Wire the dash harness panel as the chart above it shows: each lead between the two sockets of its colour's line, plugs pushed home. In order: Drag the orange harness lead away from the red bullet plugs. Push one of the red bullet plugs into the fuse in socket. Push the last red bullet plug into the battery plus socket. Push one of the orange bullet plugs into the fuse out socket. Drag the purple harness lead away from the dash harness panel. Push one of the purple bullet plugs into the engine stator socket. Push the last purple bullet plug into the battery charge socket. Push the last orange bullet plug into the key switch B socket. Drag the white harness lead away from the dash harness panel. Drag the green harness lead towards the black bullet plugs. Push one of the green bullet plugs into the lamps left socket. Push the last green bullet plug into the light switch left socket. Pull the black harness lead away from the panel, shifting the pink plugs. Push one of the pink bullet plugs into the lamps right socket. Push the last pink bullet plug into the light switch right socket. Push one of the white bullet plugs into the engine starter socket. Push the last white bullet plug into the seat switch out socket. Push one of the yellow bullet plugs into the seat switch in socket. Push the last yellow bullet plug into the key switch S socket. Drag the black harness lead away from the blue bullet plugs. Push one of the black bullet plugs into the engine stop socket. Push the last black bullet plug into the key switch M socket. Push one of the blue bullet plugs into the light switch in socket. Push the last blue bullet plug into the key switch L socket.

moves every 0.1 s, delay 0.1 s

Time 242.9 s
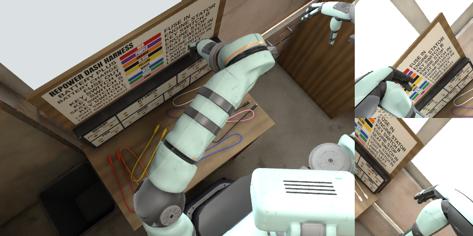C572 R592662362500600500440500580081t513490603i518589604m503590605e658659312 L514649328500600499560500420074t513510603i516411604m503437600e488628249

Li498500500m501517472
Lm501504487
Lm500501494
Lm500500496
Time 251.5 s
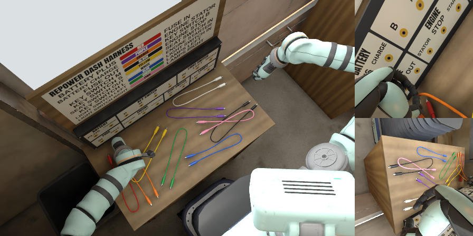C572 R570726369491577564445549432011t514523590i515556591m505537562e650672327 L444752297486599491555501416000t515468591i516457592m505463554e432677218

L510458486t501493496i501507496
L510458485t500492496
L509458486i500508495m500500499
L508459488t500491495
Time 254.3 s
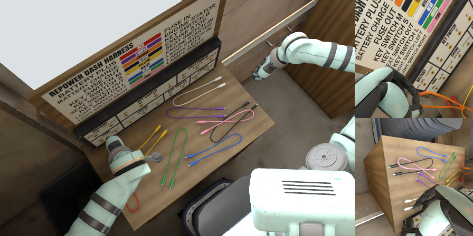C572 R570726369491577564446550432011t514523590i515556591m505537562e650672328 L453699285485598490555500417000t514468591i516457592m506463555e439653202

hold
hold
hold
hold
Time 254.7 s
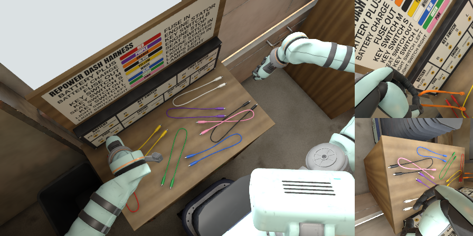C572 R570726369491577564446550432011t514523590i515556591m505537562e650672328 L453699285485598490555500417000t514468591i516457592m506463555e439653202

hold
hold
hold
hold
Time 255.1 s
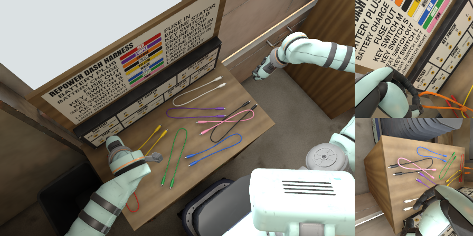C572 R570726369491577564446550432011t514523590i515556591m505537562e650672328 L453699285485598490555500417000t514468591i516457592m506463555e439653202

hold
hold
hold
hold
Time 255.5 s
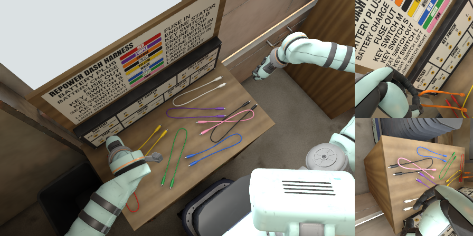C572 R570726369491577564446550432011t514523590i515556591m505537562e650672328 L453699285485598490555500417000t514468591i516457592m506463555e439653202

hold
hold
hold
hold
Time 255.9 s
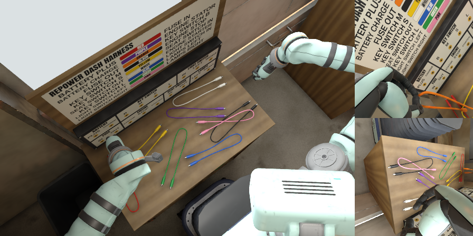C572 R570726369491577564445550432011t514523590i515556591m505537562e650672328 L453699285485598490555500417000t514468591i516457592m506463555e439653202

hold
hold
hold
hold
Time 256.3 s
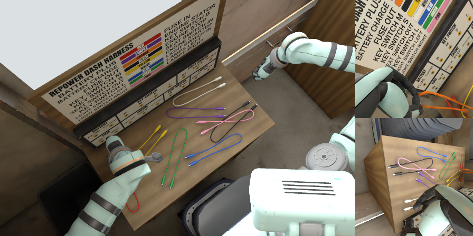C572 R570726369491577564445550432011t514523590i515556591m505537562e650672328 L453699285485598490555500417000t514468591i516457592m506463555e439653202

hold
hold
hold
hold
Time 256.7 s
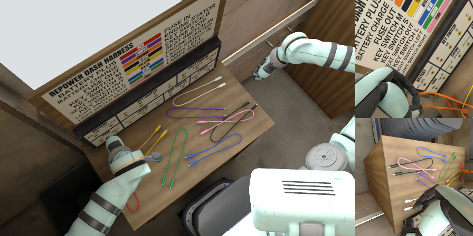C572 R570726369491577564445550432011t514523590i515556591m505537562e650672328 L453699285485598490555500417000t514468591i516457592m506463555e439653202

hold
hold
hold
hold
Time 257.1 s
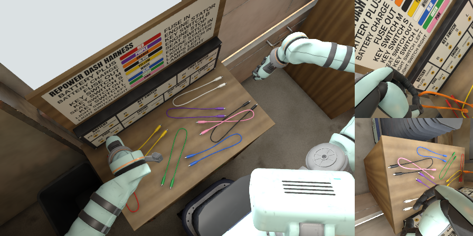C572 R570726369491577564446550432011t514523590i515556591m505537562e650672328 L453699285485598490555500417000t514468591i516457592m506463555e439653202

hold
hold
hold
hold
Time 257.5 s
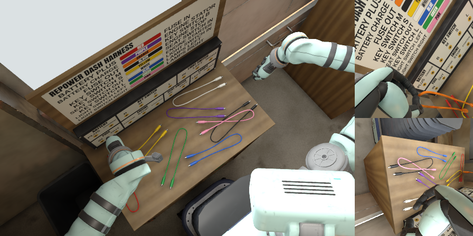C572 R570726369491577564446550432011t514523590i515556591m505537562e650672328 L453699285485598490555500417000t514468591i516457592m506463555e439653202

hold
hold
L501498497500502500500
L501498495500504499500
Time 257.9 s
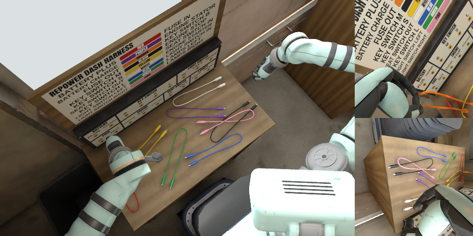C572 R570726369491577564446550432011t514523590i515556591m505537562e650672328 L453699285485598490555500417000t514468591i516457592m506463555e439653202

L501499494500505499500
L502499492500507499500
L503499490500510498500
L504498489500512498500
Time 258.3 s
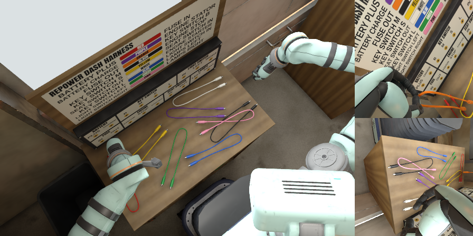C572 R570726369491577564445549432011t514523590i515556591m505537562e650672328 L454699283486599491550499413000t514468591i516457592m506463555e438654198

L504498487499514498500
L505499485499517497500
L506499483499519496500
L506498482499520497500t501495498i501505497
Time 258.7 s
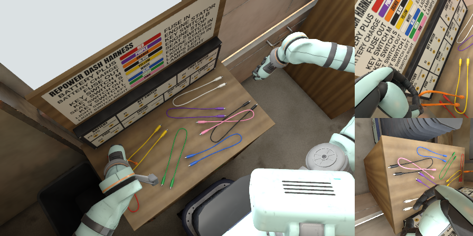C572 R570726369491577564445549432011t514523590i515556591m505537562e650672328 L455699278487599493531497405000t514468591i516457592m506463555e438657189

L506499481498521497500t501494497i501506496m500499499
L507500481498521497500t501493497m500499498
L507501482498521497500t502493496i502507495
L508503484498521497500t502492496i502508495
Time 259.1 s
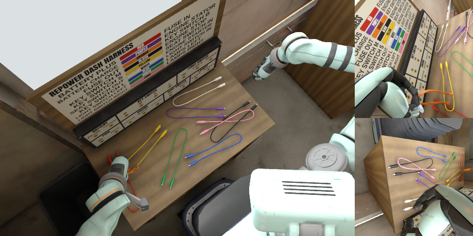C572 R570726369491577564446549432011t514523590i515556591m505537562e650672328 L458699271489599495500495400000t514468591i516457592m506463555e440661179

L509506489498519498500m500500499
L511508493499518498500
L514511499499516499500t501494497i501506496
L515514506499513500500t501496498i501504497
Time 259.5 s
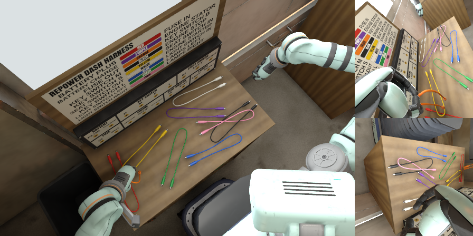C572 R570726369491577564446550432011t514523590i515556591m505537562e650672328 L463702265491600496467493406000t514467591i516457592m506462553e441662174

L517516513500511500500m500500501
L519519518501509501500m500500502e491499528
L521521524502506502500i501505497
L523523529502504502500t501495497m500500501
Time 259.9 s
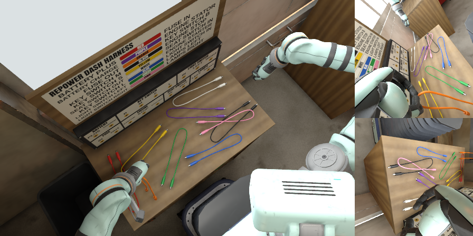C572 R570726369491577564446550432011t514523590i515556591m505537562e649672328 L469709269490599497452492413000t514468591i516456592m506462553e437663184

L523525532503502502500t501494497i501506496m500500499
L523527534503501503500t501493497i501507496
L522529534504500503500t502493496i502508495
L521530533504500503500t502492496m500500499
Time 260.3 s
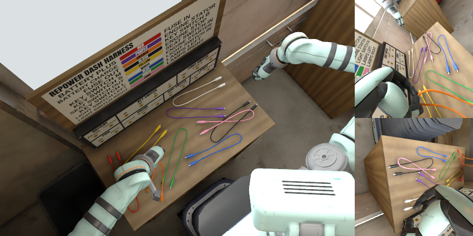C572 R570726369491577564446550432011t514523590i515556591m505537562e650672328 L478720283487599500447493415000t514467591i516457592m506462554e434665205

L520532530504501503500
L518535527504501503500
L516537524504500503500
L514537521504500503500
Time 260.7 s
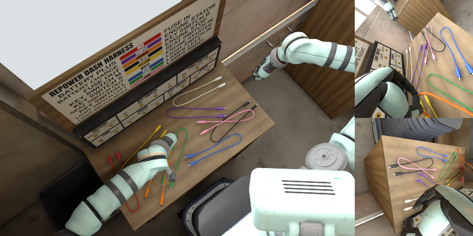C572 R570727369491577564446550432011t514523590i515556591m505537562e650672328 L488737299482598504446494416000t514467591i516457592m506462553e435673225

L511536517504500503500
L509534513504500503500
L507530510504500503500
L505525508503501502500e506521512
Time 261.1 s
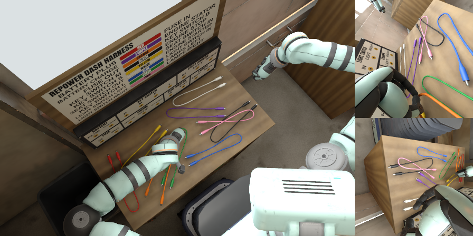C572 R570727369491577564445550432011t514523590i515556591m505537562e650672327 L493753307477597508446495416000t514468591i516457592m506462553e438686237

L503520505502500501500
L502516503502500501500
L501511502t501494496i501506496
L501507500501500501500t501496497i501504497
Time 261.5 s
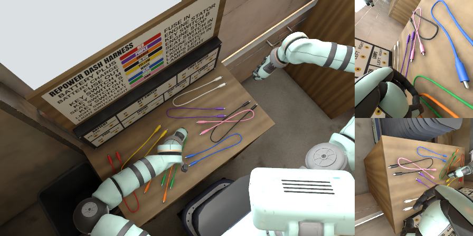C572 R570727369491577564445549432011t514523590i515556591m505537562e650672327 L495763311475596511446496416000t514468591i516457592m506462553e440695241

L500503499m500500501
Lm500500502
hold
hold
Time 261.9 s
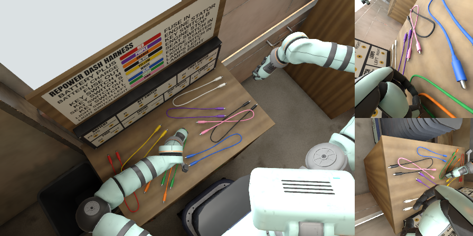C572 R570726369491577564445549432011t514523590i515556591m505537562e650672327 L495766311474596512446496416000t514468591i516457592m506463554e440697241

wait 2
L500497498
hold
L500498498
hold
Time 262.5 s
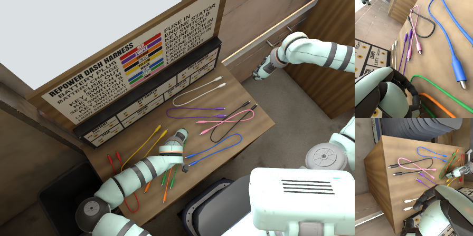C572 R570727369491577564445549432011t514523590i515556591m505537562e650672327 L495765311474596512446496416000t515468591i516457592m506462555e440697241

hold
L500498500t501496498i501504498m500500501
L501498501t500503506i499496506m500501502
L502498501t500519513i497476514m500500505
L502498501t500532513i496464513m500501506
L502498502t499532508i498466507
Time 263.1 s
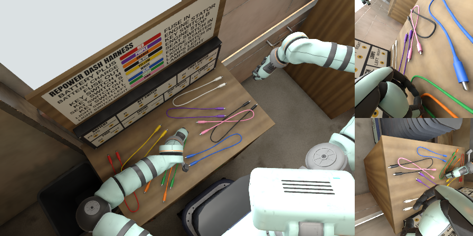C572 R570727369491577564445549432011t514523590i515556591m505537562e650672327 L496765311474596512446496416003t515472597i515451599m506463557e441697242

L502499501i499475500m499500503
L502500502t498511499i500483497
L501498502t498506499i500489497m500500501
L501498501t499506499
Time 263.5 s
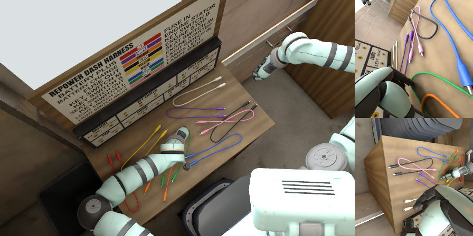C572 R570727369491577564445549432011t514523590i515556591m505537562e650672328 L497765313474596512446496416048t513501605i513419606m505463562e441696243

L502498501i501496498
L502497501t501500500i500503501
L501497501i500504501
L501498501i500503501
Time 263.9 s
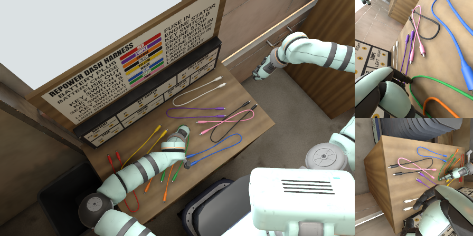C572 R570726369491577564445549432011t514523590i515556591m505537562e650672327 L497764314474596512446496416056t512507604i513413605m505464563e442696244

L502498501t500499500
L502498501
L502498501
L501497500
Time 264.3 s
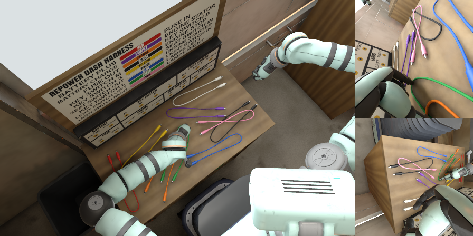C572 R570727369491577564445549432011t514523590i515556591m505537562e650672327 L498764315474596512446496416052t513505604i513417606m505464563e443696245

L500496499
L499495498
L498495497
L498494496
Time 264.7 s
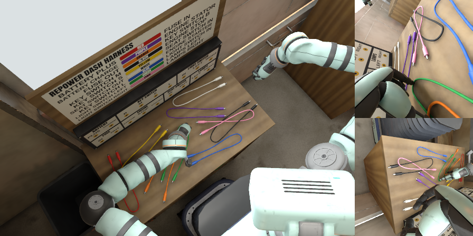C572 R570727369491577564445549432011t514523590i515556591m505537562e650672327 L498763315474596512446496416052t513505604i513416606m505464563e443695245

L499492496
L499491496
L498490496
L498488497
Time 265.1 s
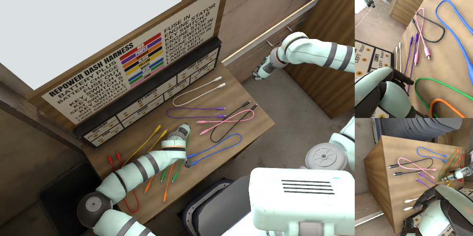C572 R570727369491577564445549432011t514523590i515556591m505537562e650672327 L498760314475596512446496416052t513505604i513416606m505464563e442693244

L499487498
L500486499
L500486499
L500491499
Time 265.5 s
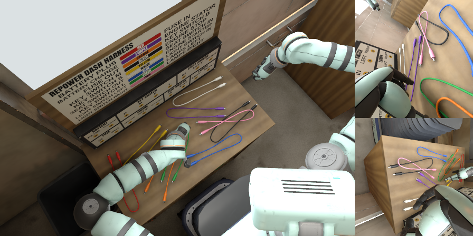C572 R570727369491577564445549432011t514523590i515556591m505537562e650672327 L497756314474596512446496416052t513505604i513416606m505464563e441689244

hold
L500498499
hold
L500497498t500498500i500501500
L499493498t500494496i500506495
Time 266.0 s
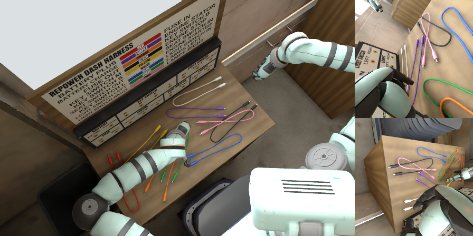C572 R570727369491577564445549432011t514523590i515556591m505537562e650672327 L497753314474596512446496416052t513505604i513416606m505464563e441688243

L496489497501500501500t500489490i500510490
L486489493504501505500t500488487i500508489
L474492489507502509500t500490489i500508488
L461497484511502510500t500490494i500510494
